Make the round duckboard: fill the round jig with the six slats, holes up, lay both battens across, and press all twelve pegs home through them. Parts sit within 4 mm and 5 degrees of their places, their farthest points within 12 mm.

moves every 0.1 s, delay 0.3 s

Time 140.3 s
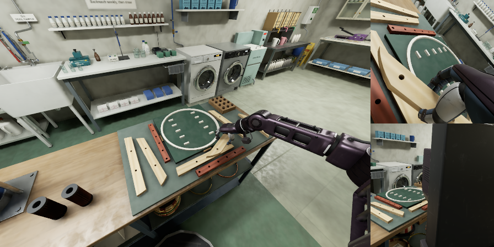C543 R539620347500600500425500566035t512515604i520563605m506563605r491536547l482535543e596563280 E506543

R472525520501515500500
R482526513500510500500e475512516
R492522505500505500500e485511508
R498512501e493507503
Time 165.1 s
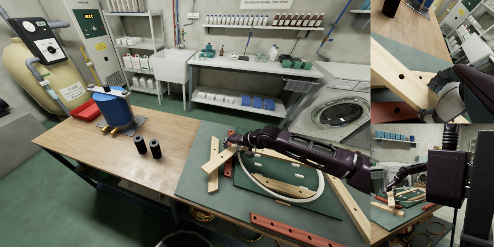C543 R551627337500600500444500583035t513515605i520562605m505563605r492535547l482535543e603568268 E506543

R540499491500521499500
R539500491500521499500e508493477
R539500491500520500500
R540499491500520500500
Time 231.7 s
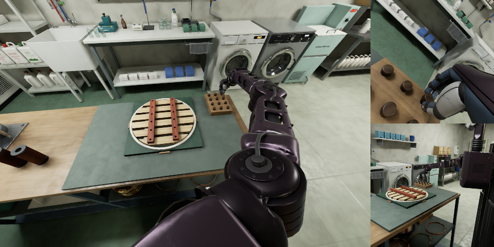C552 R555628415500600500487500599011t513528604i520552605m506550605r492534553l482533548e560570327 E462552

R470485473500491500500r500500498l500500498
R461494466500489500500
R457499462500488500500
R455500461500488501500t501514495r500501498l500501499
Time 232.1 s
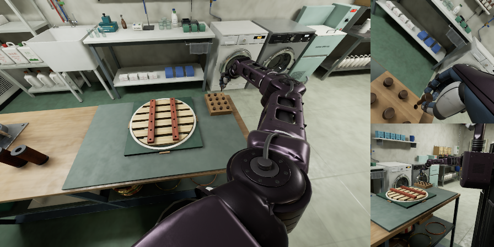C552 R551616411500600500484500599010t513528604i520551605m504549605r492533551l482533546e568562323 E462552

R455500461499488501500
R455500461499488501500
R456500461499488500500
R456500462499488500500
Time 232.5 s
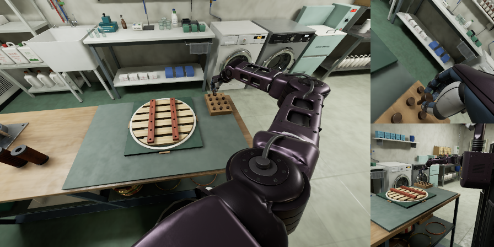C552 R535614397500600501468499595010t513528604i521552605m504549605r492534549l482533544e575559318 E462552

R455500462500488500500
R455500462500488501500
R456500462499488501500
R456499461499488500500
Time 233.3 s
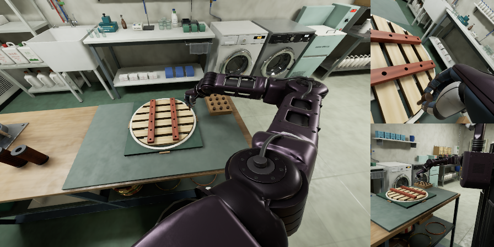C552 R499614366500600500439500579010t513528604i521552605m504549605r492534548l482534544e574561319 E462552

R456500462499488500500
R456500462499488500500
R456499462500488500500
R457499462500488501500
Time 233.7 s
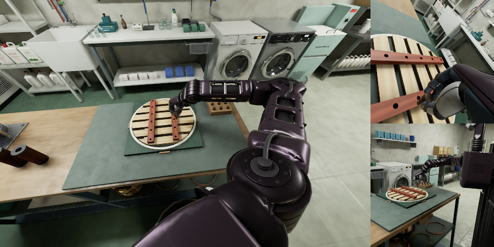C552 R482614351500600501426500568010t513528604i521552605m504549605r492534548l482534544e566564325 E462552

R460500465500489501500
R466502470500491500500e464509509
R477504479500494500500e476504506
R488506489500497500500e488504502
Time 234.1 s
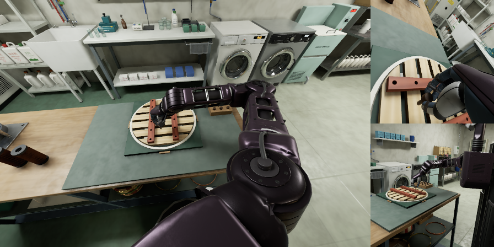C552 R464614336500600500416500554010t513528604i521552605m504549605r492534548l482534544e551570331 E462552

R496504496
Rt501513496i498490497r500501499l500501499
hold
hold
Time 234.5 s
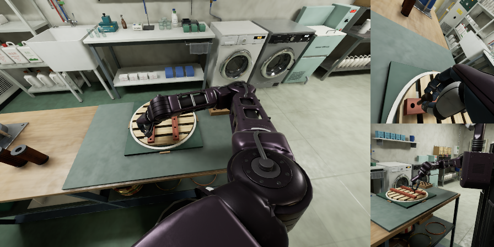C552 R454615327500600500411500546010t513528604i521552605m504549605r492534548l482534544e541573334 E462552

R501503499t501518494i497488496m500493497r499501500
R502507500500500501500t502520492i497488495
R501509500m500492496
R500508500t502519493
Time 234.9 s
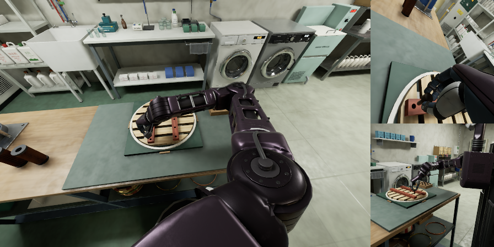C552 R454616327500600500411500546010t513528604i521551606m504549605r492535547l482535543e540573334 E462552

R499508499
R500509499
R500509499
R500508499
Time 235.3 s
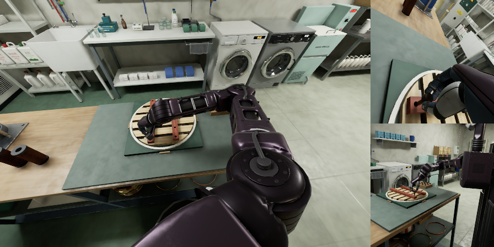C552 R454619327499600500411499546009t512528604i520552605m504549605r491536547l482535543e541575333 E462552

R499507499
R499506499
hold
hold
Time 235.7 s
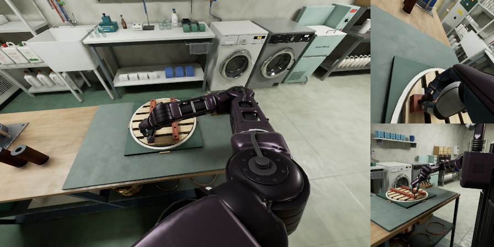C552 R454623327499600500411499546009t512528604i520551605m504549605r491536547l482535543e542577333 E462552

R500501499
hold
hold
R500500499t501510497i499494498m500496498
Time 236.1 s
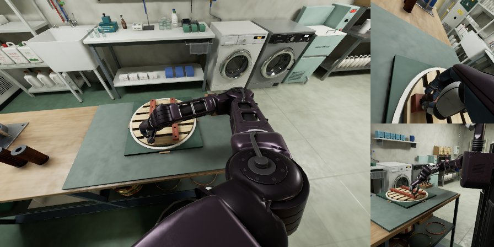C552 R454624327499600500411499546009t512528604i520551605m504549605r491536547l482535543e542577332 E462552

Rt500501500i500499500m500499500
Rt500498500i500502500m500502500
R499499499t500496500i500504500m500504500
R499494499t500494500i500507500m500508500r500500501l500500501
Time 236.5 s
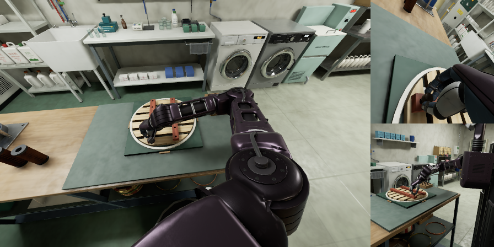C552 R454624327499600500411499546010t512528604i520552605m504549605r491536547l482535543e542577332 E462552

R500488500t500494500m501508500r500499504l501498502
R503486502t500497500i500502500m501505500r500499503l500499504
R508488506500502500500r500499505l500499503
R519493517500506500500r500499504
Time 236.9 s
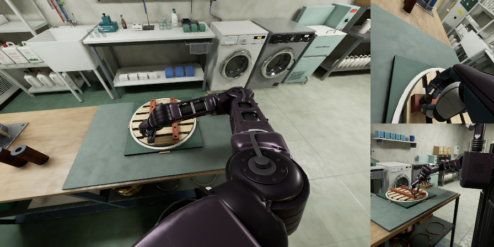C552 R454623327499600500411499546021t512522604i520557606m504555605r491536548l482535543e542577332 E462552

R530497528500510500500r500499504l501500501
R537500536500512500500r500500502l501500501
R540500538500512500500l501500501
R541500538500512500500l500500501
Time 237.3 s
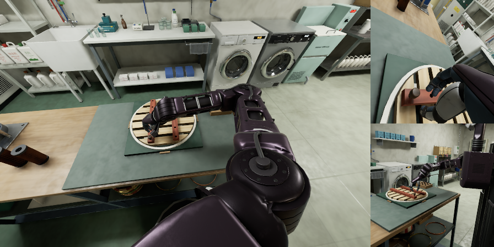C552 R460619332499600500414499551025t512521604i520558606m505558605r491534554l481533547e546574332 E462552

R542499539501513499500l500500501
R542500539500513499500l500500501
R541500539500513500500l500500501
R541500539500513500500l500500501
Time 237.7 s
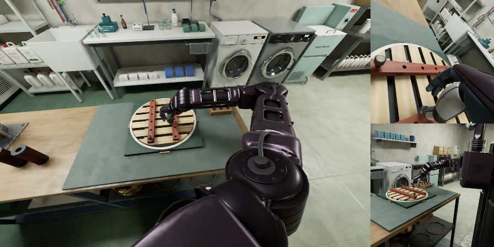C552 R476619348499600500424499565025t512521604i520558606m505558605r491534555l482533548e560569327 E462552

R541499539501513499500
R541500539500513499500l501500501
R541500539500513500500
R541500539500513500500
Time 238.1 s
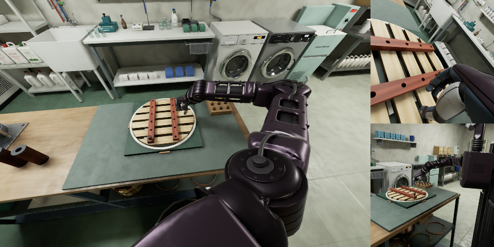C552 R494619364499600500437499578025t512521604i520558606m505558605r491534555l482533549e570564322 E462552

R541499539501513500500
R541499539501513499500
R541499539500513499500
R541500539500513499500
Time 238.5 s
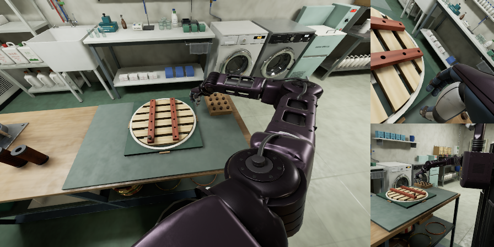C552 R511619381499600499453500588025t512521604i520558606m505558605r491534555l482533550e573562319 E462552

R540500539501512500500e490502509
R540501539501512500500
R539504538501512499500
R532515530500511499500
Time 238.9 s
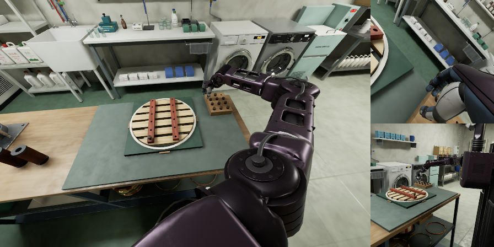C552 R528619397500600499469500595025t512521604i520558606m505558605r491534555l482533550e572562320 E462552

R523525521500508499500
R511527511
R503523503
R499513499
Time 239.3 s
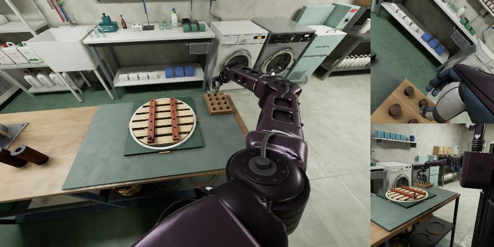C552 R543623411499600499485501599025t512521604i520558606m505558605r491534555l482533550e565565325 E462552

hold
hold
hold
hold
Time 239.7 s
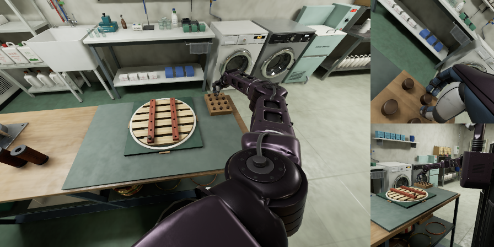C552 R545631413500600499486500599025t512521604i520558606m505558605r491534555l482533550e560570327 E462552

R499500499t501505500i500494500m500496501
hold
Rt500505500i500494500m500495500
Rt500504500i500494500m500494500
Rt500504500i500494500m500494500
Rt500499500i500499499m500495500
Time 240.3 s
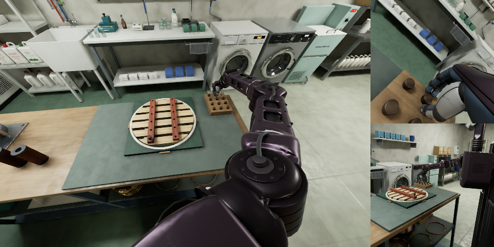C552 R544631414500600500486500599018t513524604i520554606m505556606r491534555l482533550e560570327 E462552

Rt500503499i499496499m500499499
R500499498t501509497i499494498m500497498l500500499
R500491498t502515496i499492498m500496498r500500497l500500498
R500482499t502515495i499492497m500495497
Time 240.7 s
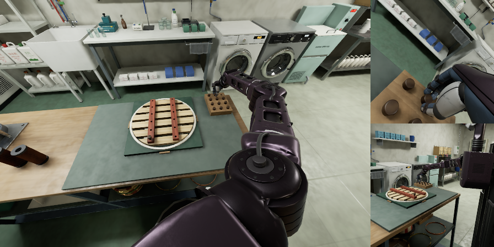C552 R544631414500600500486500599013t512525605i520550606m505550606r491534555l482533550e560570327 E462552

R499471499m500494497l501500498
R498464497i498491497r500500498l501501498
R491465492500498500500r500500498
R482472485500495500500t502514496r500500498l500500498
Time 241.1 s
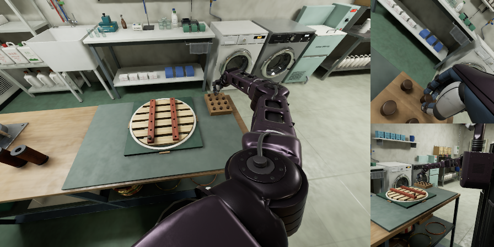C552 R545628413500600499486501599011t512527604i521550606m505550605r491534553l482533548e561568326 E462552

R470484476500491500500t502515496r500500498l500500498
R461493469500488500500t502515495r500500498
R457499466500487500500i498490497r500501498l500500498
R456500465500487501500
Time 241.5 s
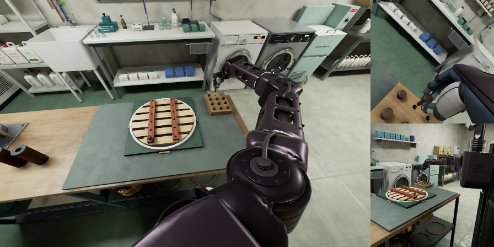C552 R541615411500600500483500599011t512527604i521550606m506550605r491534551l482534546e566563324 E462552

R455500464499487501500
R455500464499487500500t502515495i497490496r500501499l500501499
R455500464500487500500e499497502
R455500465500487501500e496499503
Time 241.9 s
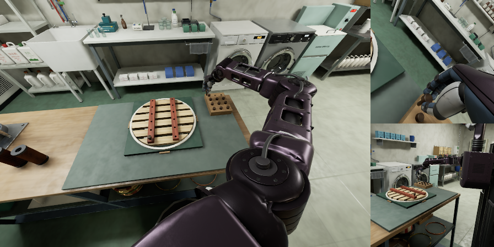C552 R525614398500600501467500594010t512527604i521550606m506550605r492535549l482534544e571561321 E462552

R455499465499487501500
R456500464499487500500
R457499465500487500500
R456500465500486500500
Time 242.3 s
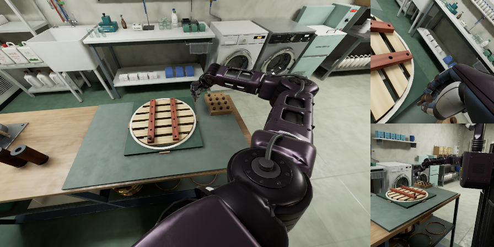C552 R507613384500600501450499587010t512527604i521550606m506550605r492536548l482535543e571561321 E462552

R456500465499487500500
R456500465500487500500
R456499465500487500500
R456499465500487500500e475507512
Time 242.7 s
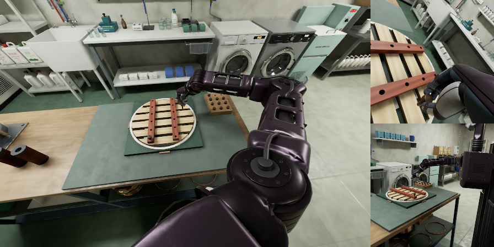C552 R489613369500600500435500576010t512527604i521550606m506550605r492536548l482535543e566563325 E462552

R455499465499487501500e469504513
R456500465500487500500e468506512
R460501468500488500500
R466502473500490500500
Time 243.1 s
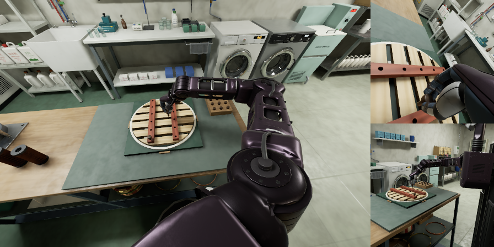C552 R471613355500600500422500563010t512527604i521550606m506550605r492536548l482535543e556567330 E462552

R478503482500493500500
R489505490
R497504496500499501500
hold
